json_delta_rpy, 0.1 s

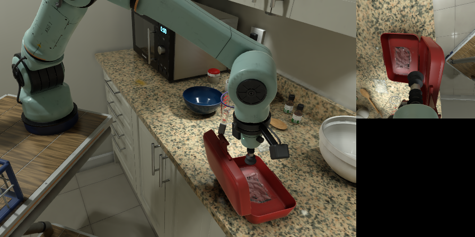R 113 -714 201, 10 -16 -98, -73 66 -18, 40. Camera -352 -674 592, 80 22 -55, 29 -96 4

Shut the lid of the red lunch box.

{"arm": {"position": {"x": -12.3, "y": 17.8, "z": -0.8}, "rotation": {"roll": -1.7, "pitch": -1.2, "yaw": 0.1}}}
